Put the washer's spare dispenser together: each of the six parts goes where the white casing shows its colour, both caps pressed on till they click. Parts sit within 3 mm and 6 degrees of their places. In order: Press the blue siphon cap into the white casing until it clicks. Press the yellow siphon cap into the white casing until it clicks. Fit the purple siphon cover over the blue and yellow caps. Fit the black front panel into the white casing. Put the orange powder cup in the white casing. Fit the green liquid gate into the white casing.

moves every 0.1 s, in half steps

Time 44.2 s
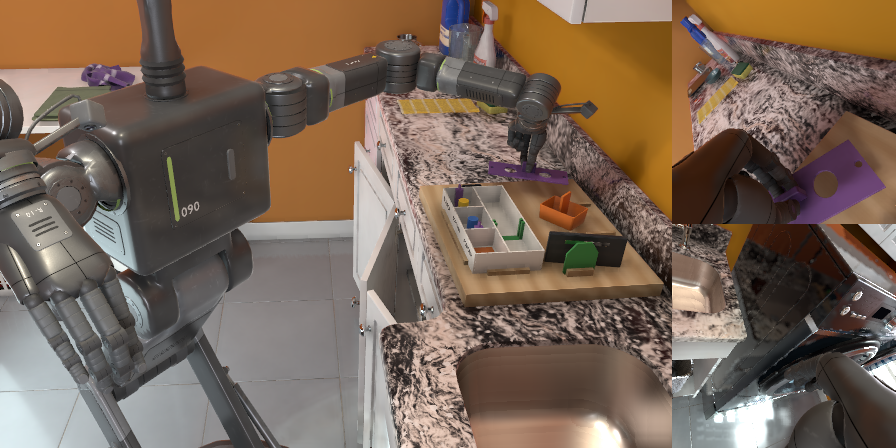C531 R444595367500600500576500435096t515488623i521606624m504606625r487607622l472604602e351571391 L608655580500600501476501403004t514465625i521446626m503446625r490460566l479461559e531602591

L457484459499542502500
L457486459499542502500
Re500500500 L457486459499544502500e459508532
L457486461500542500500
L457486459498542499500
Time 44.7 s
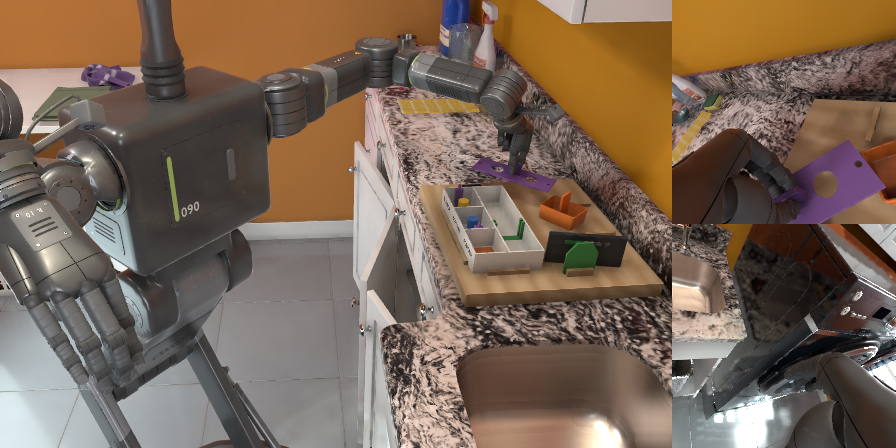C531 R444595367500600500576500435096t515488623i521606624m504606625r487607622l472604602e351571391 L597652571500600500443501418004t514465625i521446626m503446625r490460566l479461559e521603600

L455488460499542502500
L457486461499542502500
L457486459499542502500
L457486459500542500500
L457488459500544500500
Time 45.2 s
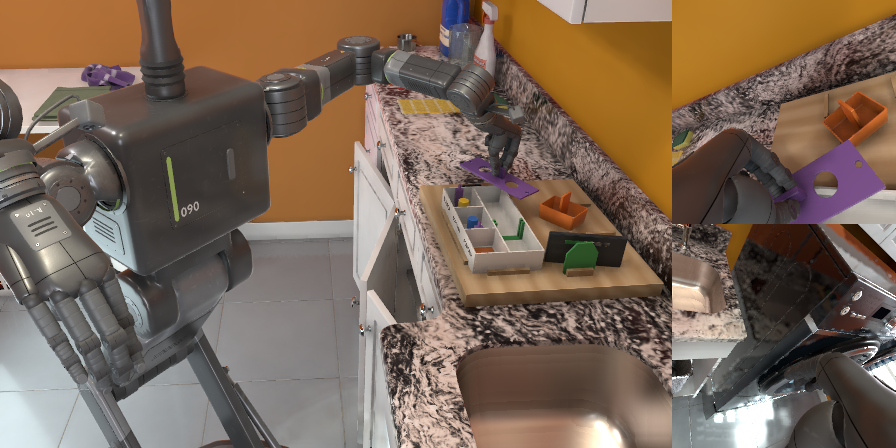C531 R444595367500600500576500435096t515488623i521606624m504606625r487607622l472604602e351571391 L586649562500600500418500443004t514465625i521446626m503446625r490460566l479461559e512604605

L457490459500542500500
L457490459499542502500
L457492459499542502500e469508515
L457498459499542502500e464512513
L457506461500538500500
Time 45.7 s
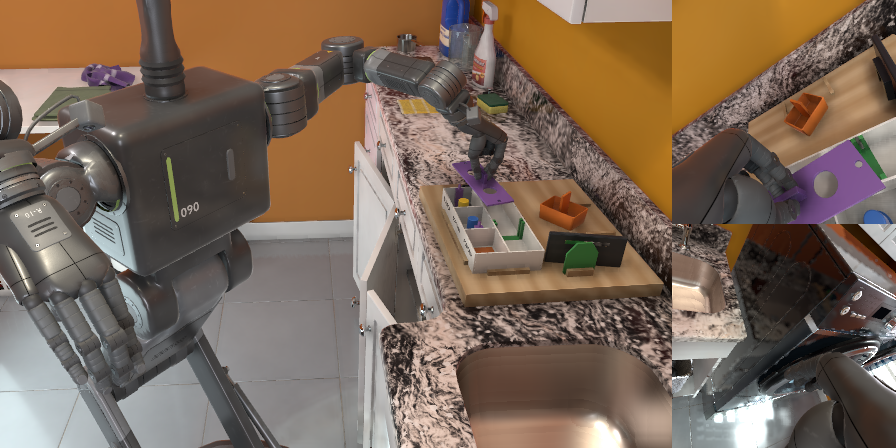C531 R444595367500600500576500435096t515488623i521606624m504606625r487607622l472604602e351571391 L575647552500600500403500475004t514465625i521446626m503446625r490460566l479461559e504605609

L460514463500534500500
L471522473500522500500
L485528484499512502500
L494520492
L501508496
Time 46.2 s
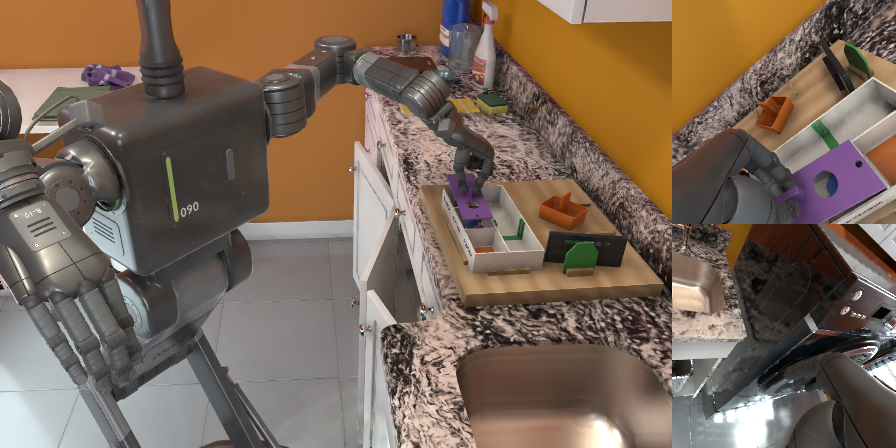C531 R444595366500600500576500435096t515488623i521606624m504606625r487607622l472604602e351571391 L569652547500600500400500492004t514465625i521446626m503446625r490460566l479461559e500605610

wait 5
L503500499
hold
hold
hold
L503502499496498501500
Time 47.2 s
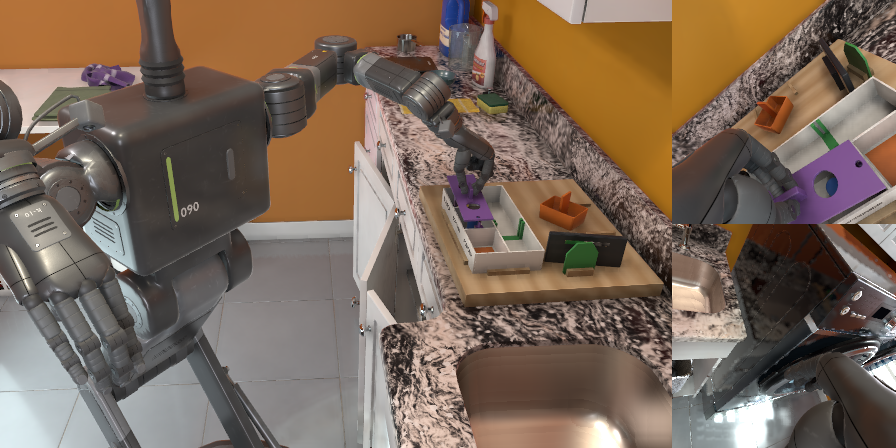C531 R444595367500600500576500435096t515488623i521606624m504606625r487607622l472604602e351571391 L569653547500600500400500492004t514465625i521446626m503446625r490460566l479461559e500605610

L504504499493498502500
L506506500492496504500
L506504500492496504500
L504506499
L501510498497498501500
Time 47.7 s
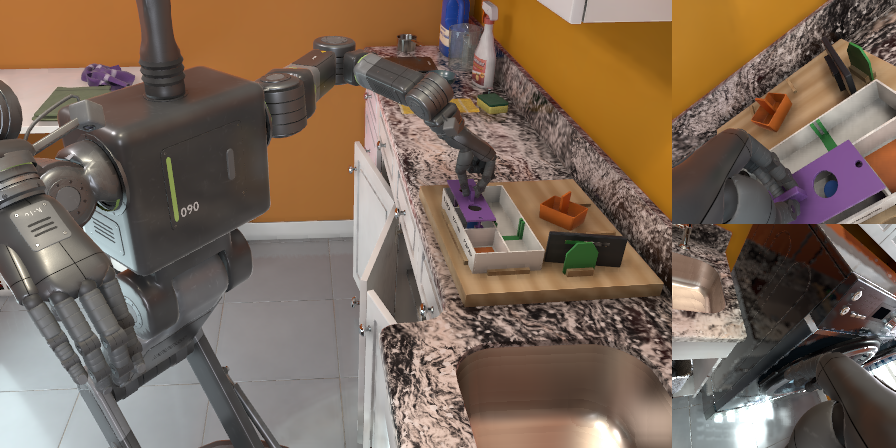C531 R444595367500600500576500435096t515488623i521606624m504606625r487607622l472604602e351571391 L570654547498600494401497489004t514465625i521446626m503446625r490460566l479461559e499605611

L501512498
L501512498
L501510498
L501510498
L501510498
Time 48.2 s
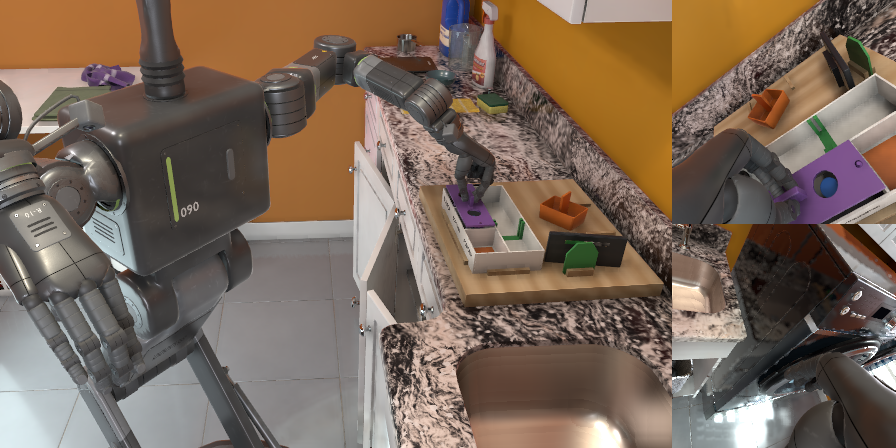C531 R444595367500600500576500435096t515488623i521606624m504606625r487607622l472604602e351571391 L570657547498600494401497489004t514465625i521446626m503446625r490460566l479461559e499605611

L501508498
L501504498
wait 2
Lt499498500i500504499m500499501
L503500499t500499500i500500501m500501500
L503498499t500501500i500499500m500499500
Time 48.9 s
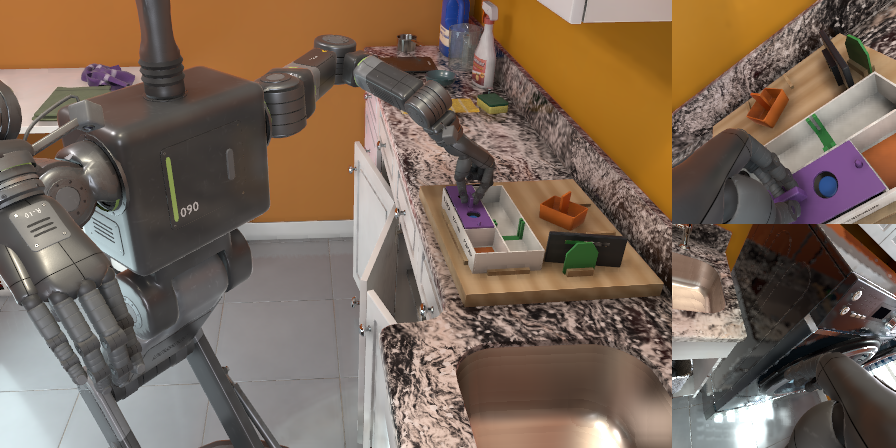C531 R444595366500600500576500435096t515488623i521606624m504606625r487607622l472604602e351571391 L570658547498600494401497489006t514466625i521446626m503445625r490460566l479461559e499605611

Lt500501499i499498499m500499499
Lt500502499i499497499m500498499
Lt500502500i500494500m499497500
Lt500507500i501488500m500491501
Lt501505500i502491500m502492501
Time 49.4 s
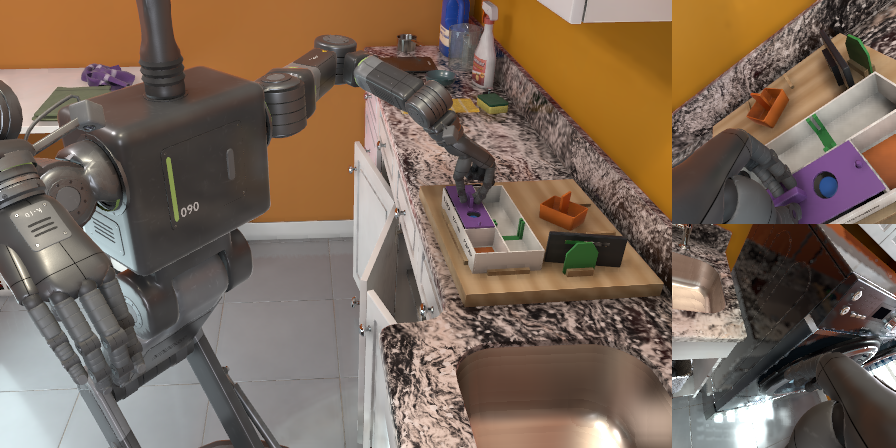C531 R444595367500600500576500435096t515488623i521606624m504606625r487607622l472604602e351571391 L570658547497600494401497489014t514469625i521440626m503441625r490460566l479461559e499605611

Lt501503499i502495499
Lm502498500
L501490498t500499500i501500500m501499500
L501472498i501500500m501499500
L506456494500498500500e508508496
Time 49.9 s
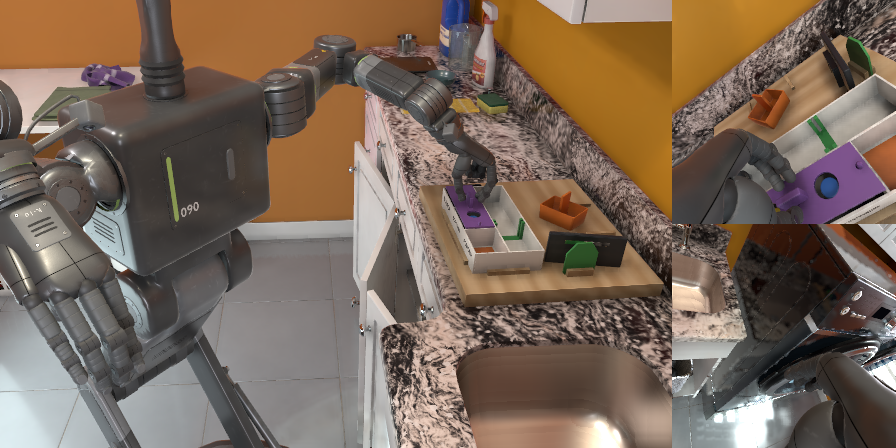C531 R444595367500600500576500435096t515488623i521606624m504606625r487607622l472604602e351571391 L570656547497600494401497489023t515472624i523435626m506435625r490460566l479461559e499605611

L515448488500494500500
L527452478502486501500
L541464468501474503500
L550476461502464501500
L553486457502460501500
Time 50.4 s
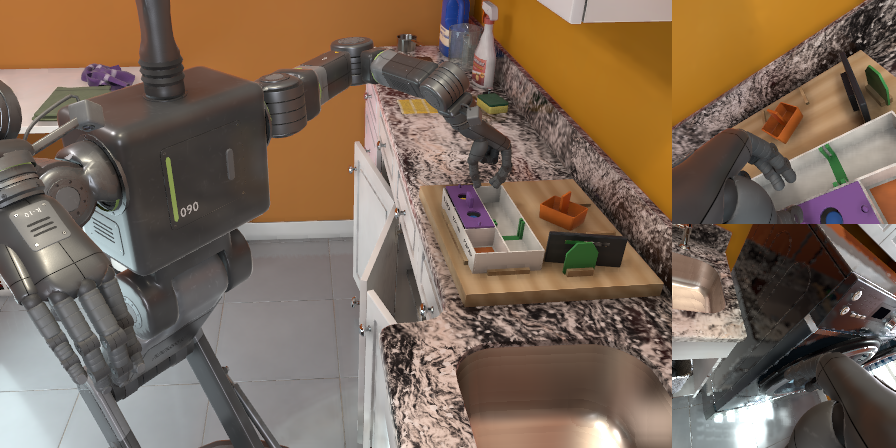C531 R444595367500600500576500435096t515488623i521606624m504606625r487607622l472604602e351571391 L577646542498600494404496474022t515472624i524435625m506434625r490460566l479461559e512604605

L553490459504458501500
L553494459504456501500
L553494459503456499500
L553496457503456499500
L553496459503456499500
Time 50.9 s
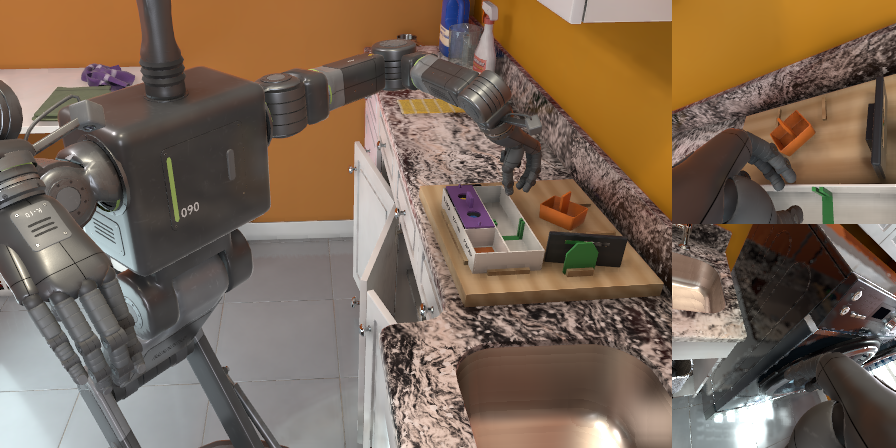C531 R444595366500600500576500435096t515488623i521606624m504606625r487607622l472604602e351571391 L590645533499600495419497441022t515472624i524435625m506434625r490460566l479461559e533602590

L553498459504456501500
L553498459504458501500e561490418
L553498457502458501500e555488416
L553498459503456499500e548488413
L550500461503456499500
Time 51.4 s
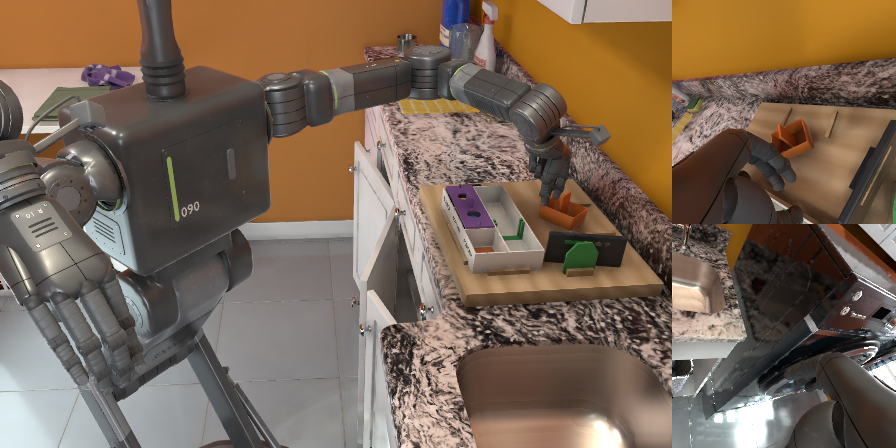C531 R444595366500600500576500435096t515488623i521606624m504606625r487607622l472604602e351571391 L603644523500600497446498416022t515472624i524435625m506434625r490460566l479461559e547599569

L551500459503456499500
L551504459502458501500
L552510461502460501500
L549518464503464499500
L540526472503472499500
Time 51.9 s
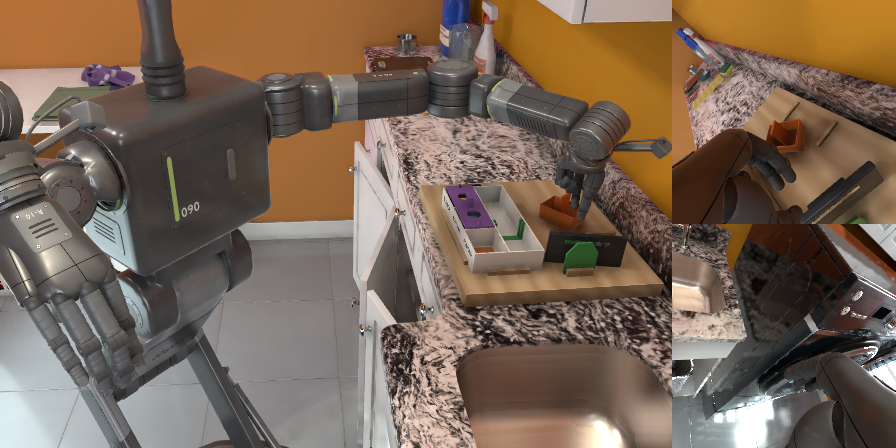C531 R444595366500600500576500435096t515488623i521606624m504606625r487607622l472604602e351571391 L615646513499600499478499402022t515472624i524435625m506434625r490460566l479461559e555600545

L526532482501482498500
L513528494
L504514499
hold
L499498502500500500500
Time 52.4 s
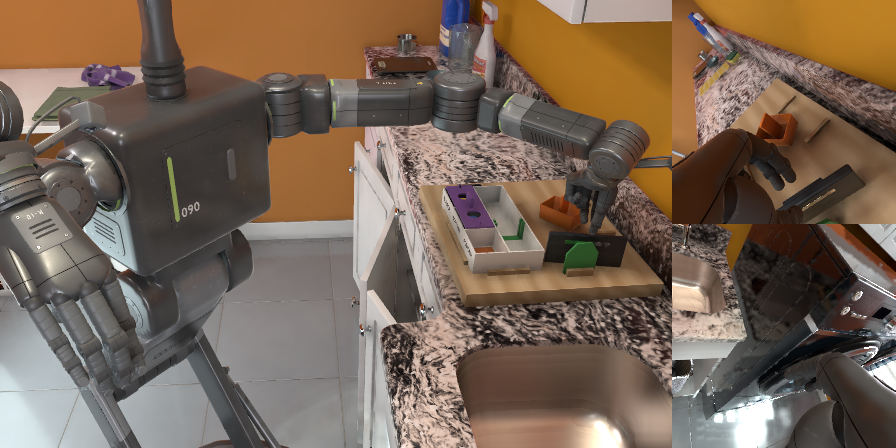C531 R444595366500600500576500435096t515488623i521606624m504606625r487607622l472604602e351571391 L619652511500600500486500401022t515472624i524435625m506434625r490460566l479461559e556602537

hold
hold
hold
hold
L497498501
L497498503
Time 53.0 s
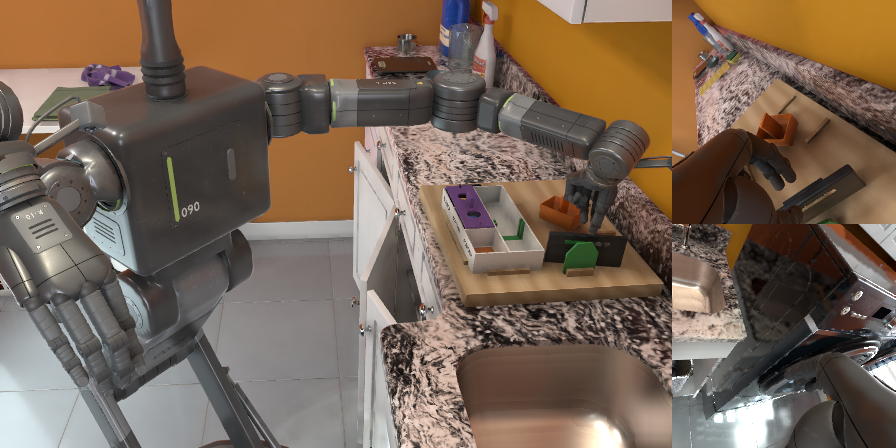C531 R444595366500600500576500435096t515488623i521606624m504606625r487607622l472604602e351571391 L619652511500600500486500401022t515472624i524435625m506434625r490460566l479461559e556602537

hold
hold
hold
L498506499t500503500i500497500m500498500
L498512499m500497500
L498516499
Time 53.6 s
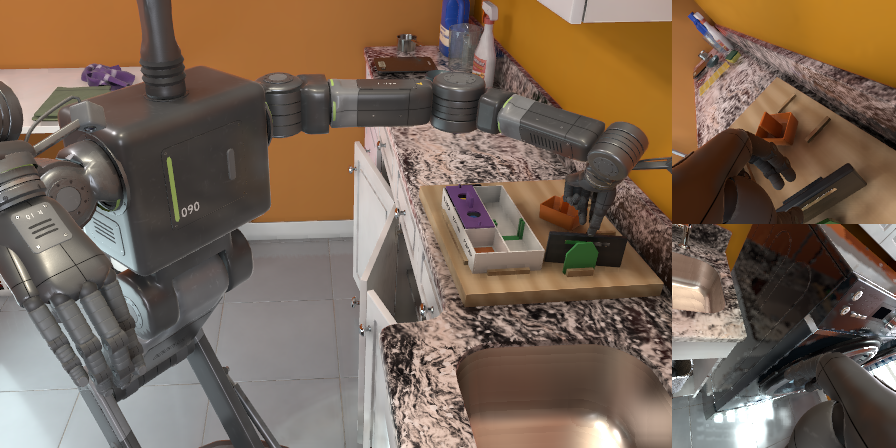C531 R444595366500600500576500435096t515488623i521606624m504606625r487607622l472604602e351571391 L619653511500600500486500401026t515474624i524433625m506433625r490460566l479461559e556603538

L498516499
L497518501
L497518501
L499516502
L500514500
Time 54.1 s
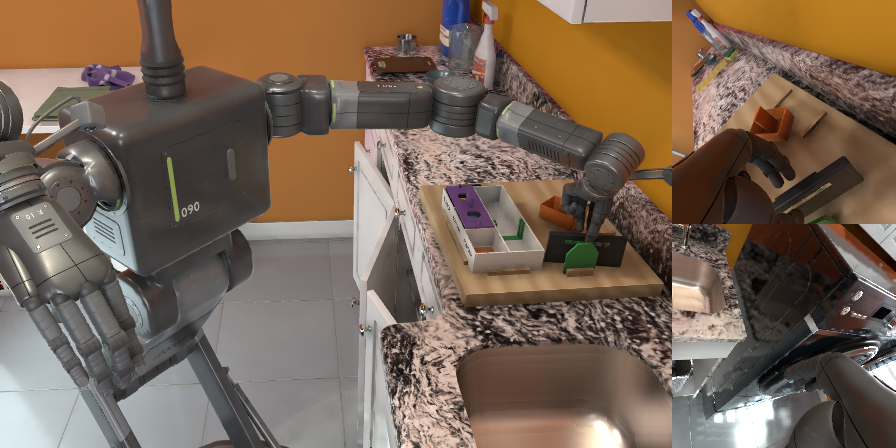C531 R444595366500600500576500435096t515488623i521606624m504606625r487607622l472604602e351571391 L618657511500600500486500401028t515475624i524432626m506431625r490460566l479461559e556605538

L500508500
hold
hold
Lt501491500i497507500m498508500
Lt501488500i498507500m498508501
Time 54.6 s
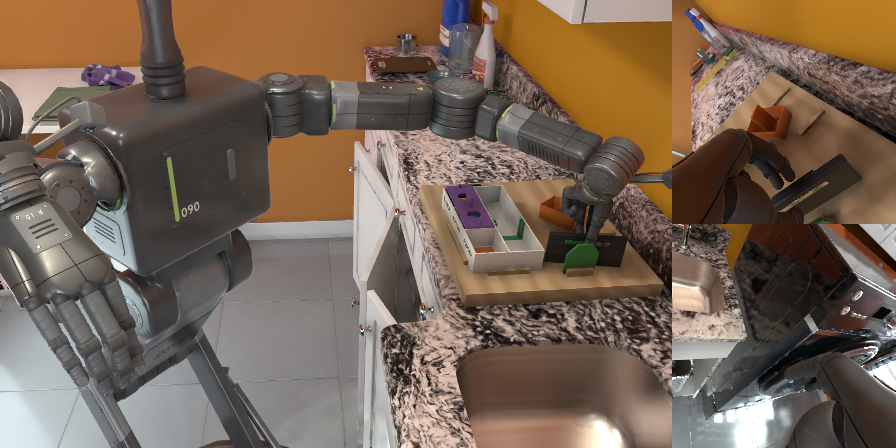C531 R444595366500600500576500435096t515488623i521606624m504606625r487607622l472604602e351571391 L618659511500600500486500401021t515471625i522435626m505435626r490460566l479461559e556606538

Lt501489500i498507500m498508500
Li500507500m500506500
Li500506500
Lt500497500i500506500m500505499
Lt500495499i499507499m500506498
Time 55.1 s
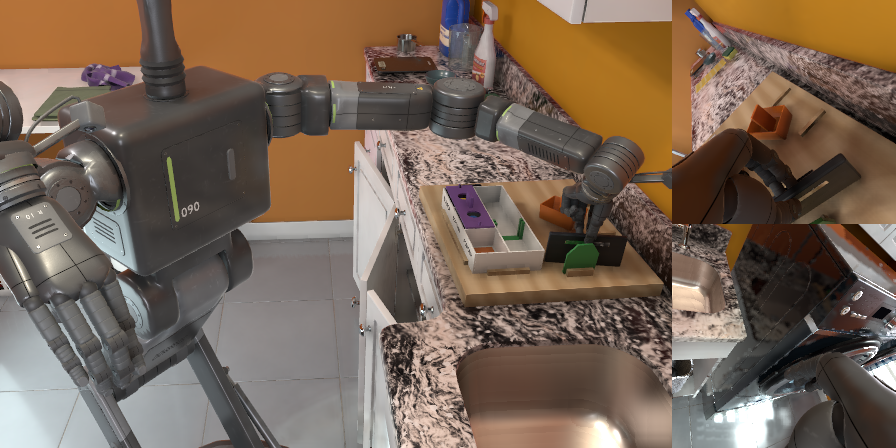C531 R444595366500600500576500435096t515488623i521606624m504606625r487607622l472604602e351571391 L618659511500600500486500401008t516465625i521442626m504442626r490460566l479461559e556606538

Lt500492497i499509497m500507497
Lt500490496i499509497m500506497
Lt500488496i499506498m500505497
Lt500484494i499503498m500503497
hold
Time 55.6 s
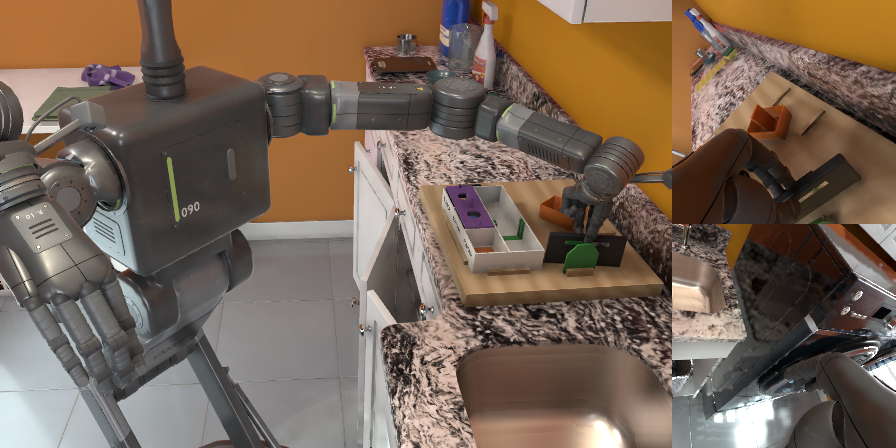C531 R444595366500600500576500435096t515488623i521606624m504606625r487607622l472604602e351571391 L618659511500600500486500401006t515464624i520443626m503443625r490460566l479461559e556606538

hold
L499484502
L499470502500502500500
L497458501500506500500e502476507
L496456505500510500500e497474520
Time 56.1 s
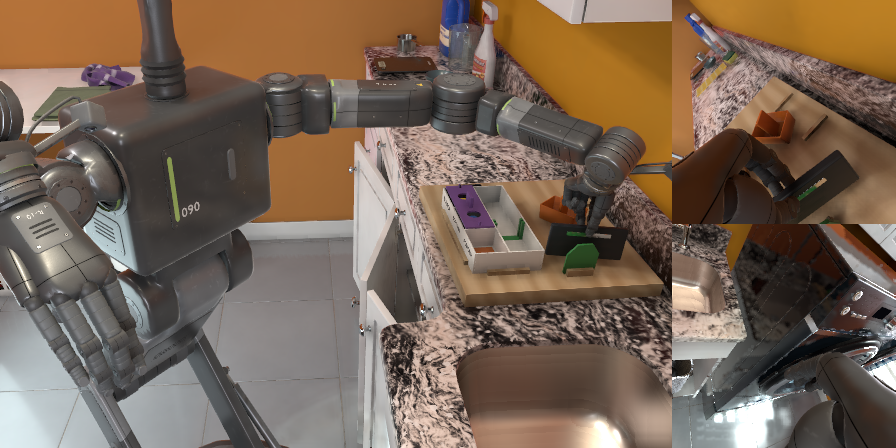C531 R444595366500600500576500435096t515488623i521606624m504606625r487607622l472604602e351571391 L618653511500600500483500401006t515462624i520441626m503442625r490460566l479461559e556603538

L492458512500520500500
L488462517500530500500
L486466522500538500500
L482470527500542500500
L480474531500544500500
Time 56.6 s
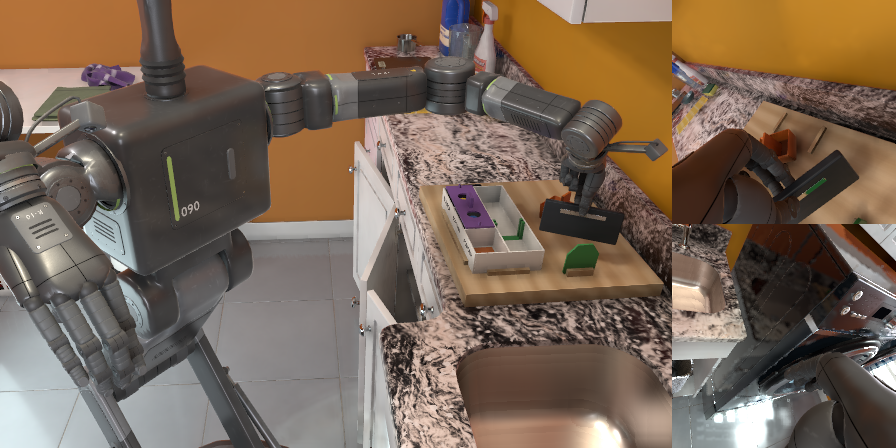C531 R444595366500600500576500435096t515488623i521606624m504606625r487607622l472604602e351571391 L615645516500600500457500410006t515462624i520441626m503442625r490460566l479461559e554599551

L479478531500544500500
L479482531500542500500
L476486532500542500500
L478486532500542500500
L477488534500544500500
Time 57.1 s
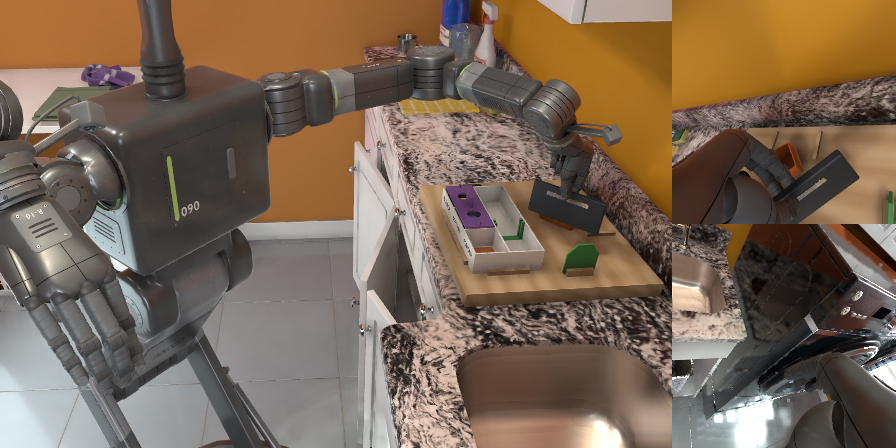C531 R444595366500600500576500435096t515488623i521606624m504606625r487607622l472604602e351571391 L610642523500600500428500431006t515462624i520441626m503442625r490460566l479461559e547599569

L477490534499544502500
L475492534499542502500
L477492534500542500500
L478492532500544500500
L478494532500544500500
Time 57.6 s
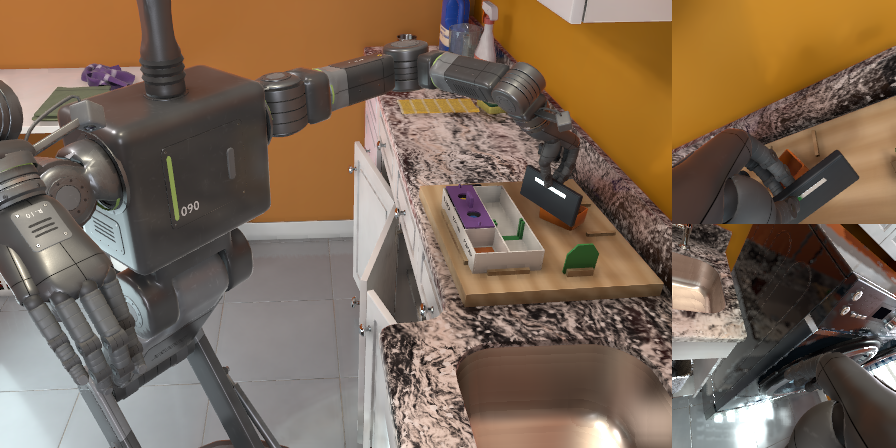C531 R444595366500600500576500435096t515488623i521606624m504606625r487607622l472604602e351571391 L604640532500600500408500462006t515462624i520441626m503442625r490460566l479461559e537600585

L476494532500542500500
L475494534500542500500
L477492534500542500500e447512549
L477494534499542502500e445514546
Re500502500 L478494532499542502500e447518541
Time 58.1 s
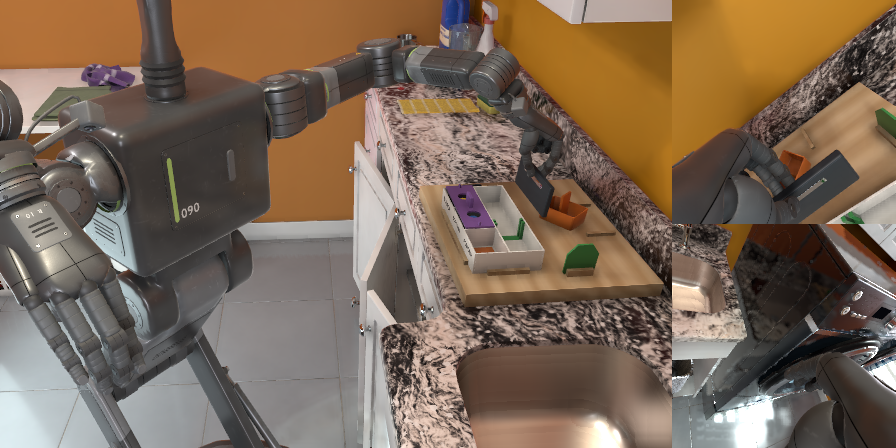C531 R444595367500600500576500435096t515488623i521606624m504606625r487607622l472604602e351572391 L598639540500600500400500496006t515462624i520441626m503442625r490460566l479461559e524603598

L478492532500544500500
L479494531500544500500
L478496532500544500500
L478494532500542500500
L478494532500542500500
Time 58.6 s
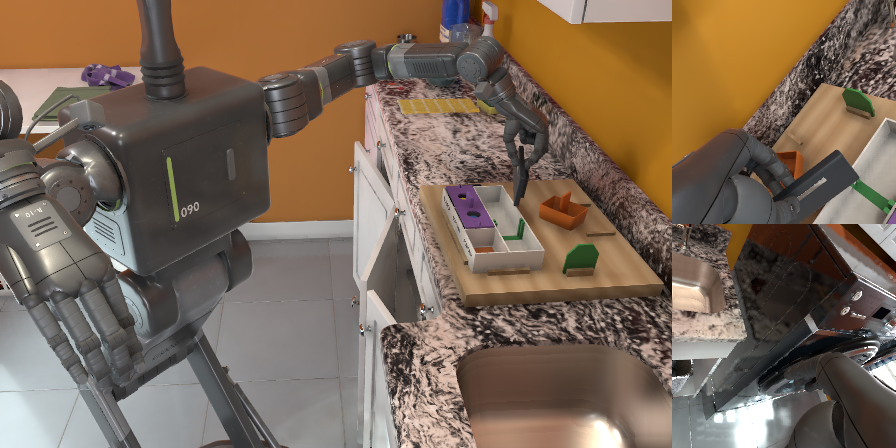C531 R444595367500600500576500435096t515488623i521606624m504606625r487607622l472604602e351571391 L593638548500600500405500532006t515462624i520441626m503442625r490460566l479461559e512606605

L478494532500544500500
L478494532500544500500
L478494532500544500500e476518508
L479494531500544500500
L479494531500544500500
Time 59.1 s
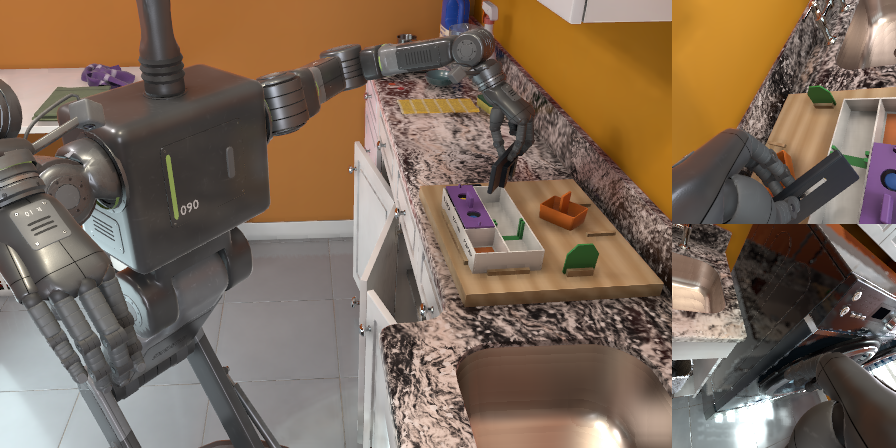C531 R444595367500600500576500435096t515488623i521606624m504606625r487607622l472604602e351571391 L587637556501600499423501564006t515462624i520441626m503442625r490460566l479461559e505609608

L478496532502544501500
L478496532502542501500
L478498532502542501500
L478498532500542500500
L478500532499544502500
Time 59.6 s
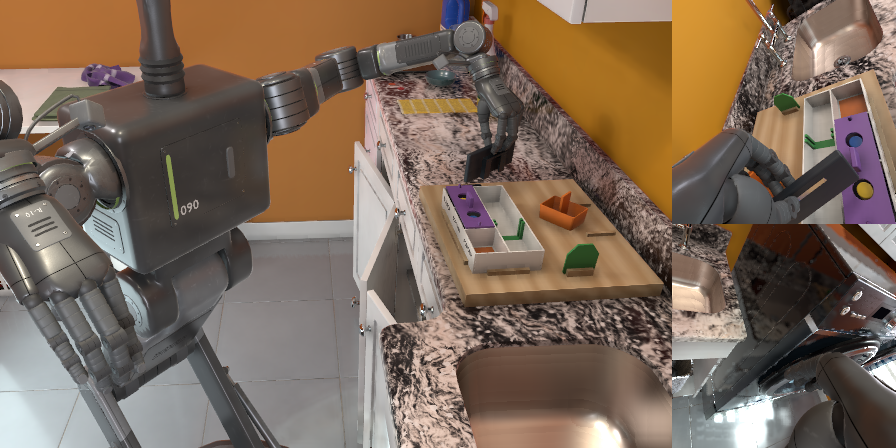C531 R444595367500600500576500435096t515488623i521606624m504606625r487607622l472604602e351571391 L581636565500600500450501587006t515462624i520441626m503442625r490460566l479461559e502610609

L478504532499544502500
L479508531502544501500e508510496
L479512529502542501500e508508496
L482518526502540501500
L484524520500534500500
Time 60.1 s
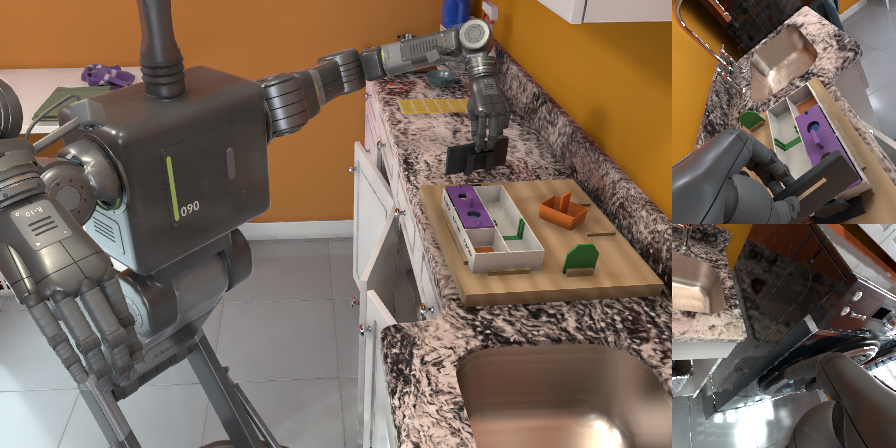C531 R444595367500600500576500435096t515488623i521606624m504606625r487607622l472604602e351571391 L576640573500600500483500599006t515462624i520441626m503442625r490460566l479461559e503612608

L490530511500522500500
L495530507500512500500
L499520502502504501500
hold
hold
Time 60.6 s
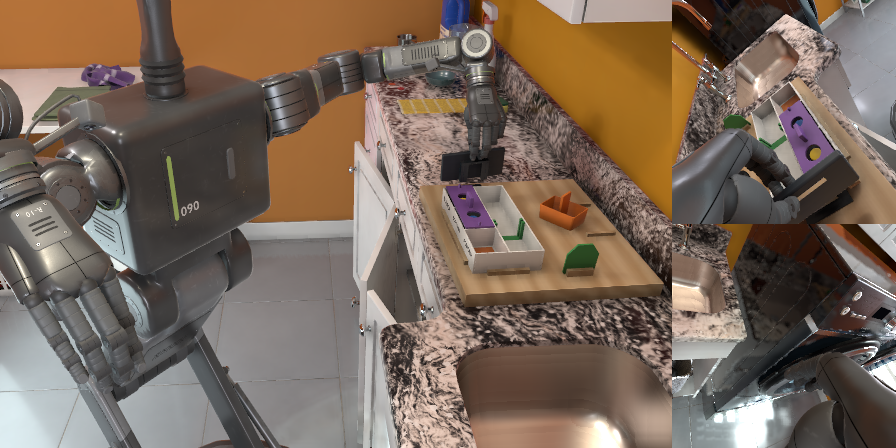C531 R444595367500600500576500435096t515488623i521606624m504606625r487607622l472604602e351571391 L575645574500600500491500600006t515462624i520441626m503442625r490460566l479461559e503612609

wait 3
L502498494
hold
L500498494
hold
hold
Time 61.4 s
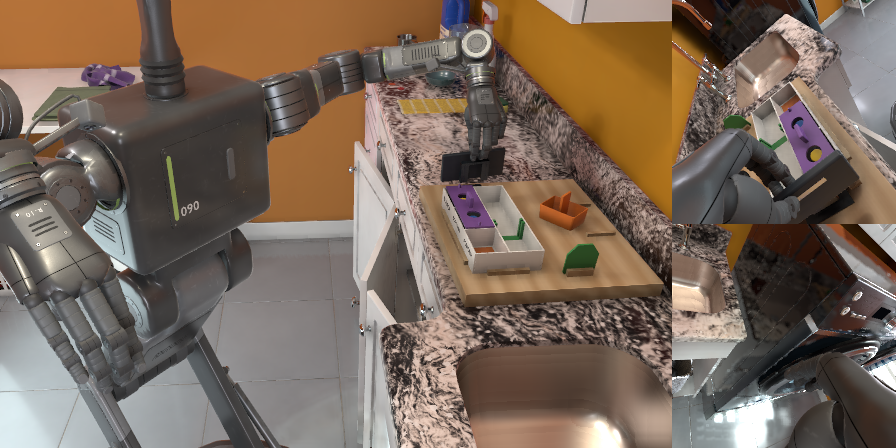C531 R444595367500600500576500435096t515488623i521606624m504606625r487607622l472604602e351571391 L575645574500600500491500600006t515462624i520441626m503442625r490460566l479461559e503612609

hold
L503498499497504501500
L503500499495508502500
L503502499492508504500
L503502499492508504500
L502504501493508502500
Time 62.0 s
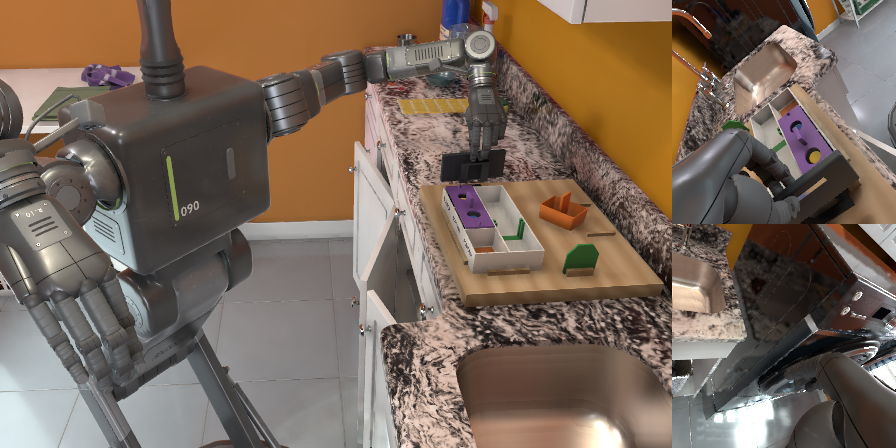C531 R444595367500600500576500435096t515488623i521606624m504606625r487607622l472604602e351571391 L575645574498600496496504600006t515462624i520441626m503442625r490460566l479461559e505611608

L502504501493508502500
L500504500495506502500
L501504496
L501506496
L501508496
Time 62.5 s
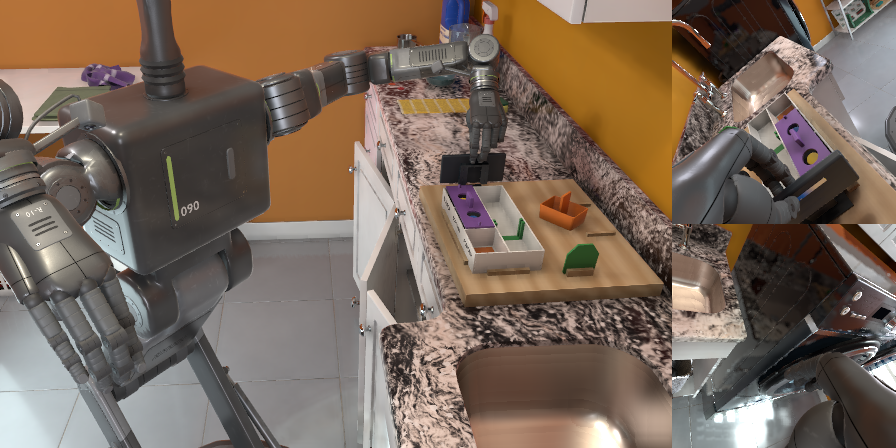C531 R444595367500600500576500435096t515488623i521606624m504606625r487607622l472604602e351571391 L575647574496600492500508600006t515462624i520441626m503442625r490460566l479461559e506611607

L501508498
L501506498
L501504498
hold
L501504498
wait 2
L501498498
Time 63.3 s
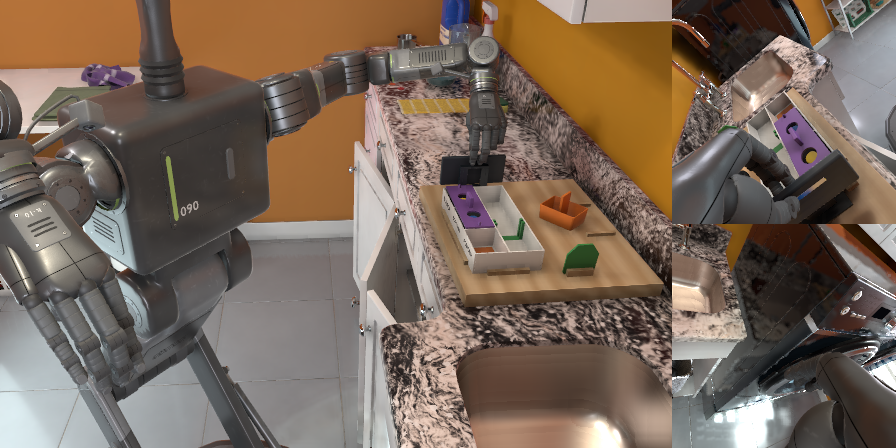C531 R444595367500600500576500435096t515488623i521606624m504606625r487607622l472604602e351571391 L575648574497600492500508600006t515462624i520441626m503442624r490460566l479461559e506611607

L501490498
L501486498
L501484498
hold
hold
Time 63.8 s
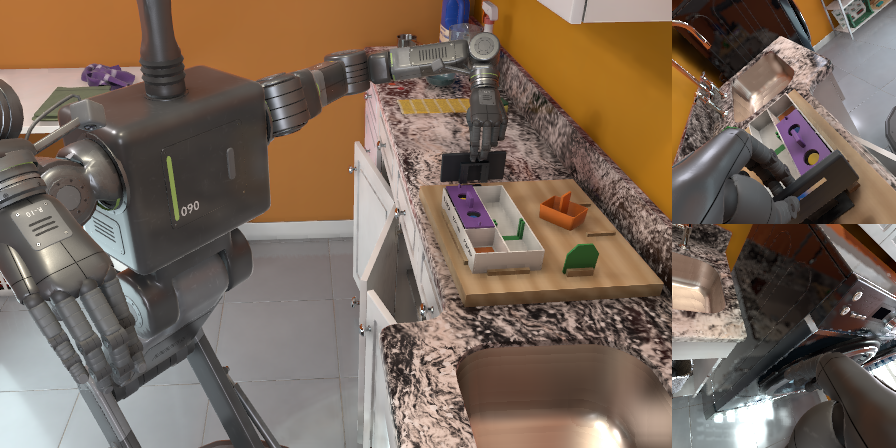C531 R444595367500600500576500435096t515488623i521606624m504606625r487607622l472604602e351571391 L575646574496600492500508600006t515462624i520441626m503442625r490460566l479461559e506611607

hold
hold
L501502498
L501504498
L501506498
L501506496
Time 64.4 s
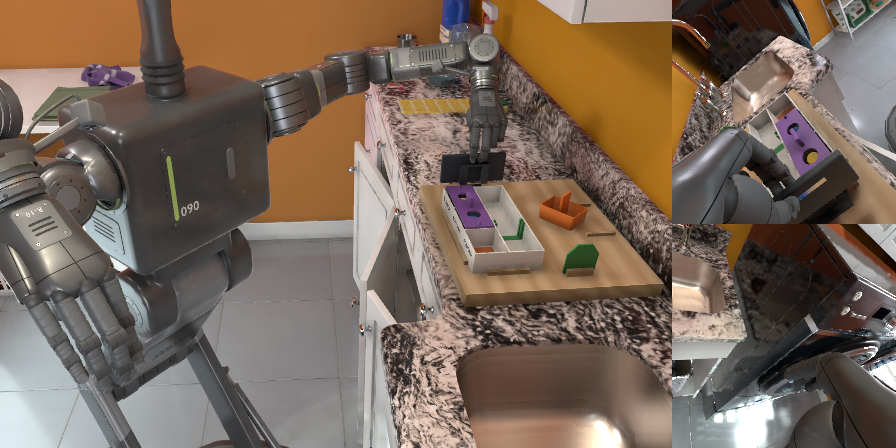C531 R444595367500600500576500435096t515488623i521606624m504606625r487607622l472604602e351571391 L575647574496600492500508600006t515462624i520441626m503442625r490460566l479461559e506611607

L499508496
L499508496
L501506498
hold
L501502498
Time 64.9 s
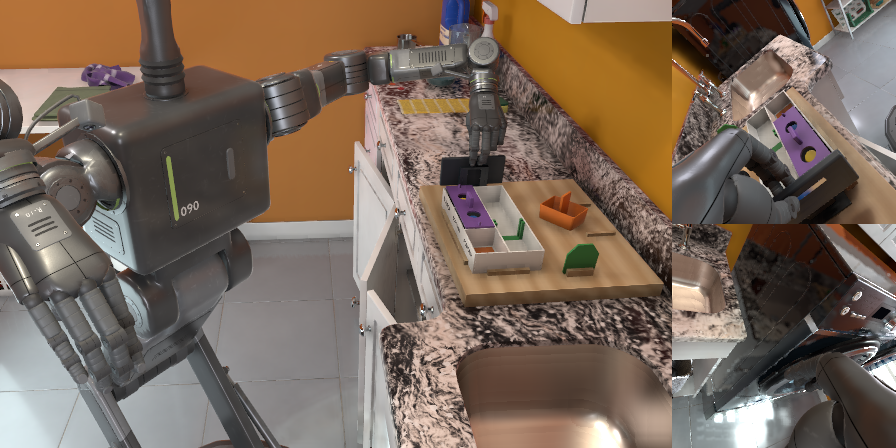C531 R444595367500600500576500435096t515488623i521606624m504606625r487607622l472604602e351571391 L575648574496600492500508600006t515462624i520441626m503442625r490460566l479461559e506611607

hold
hold
hold
L501508498
L501518498
L501526498
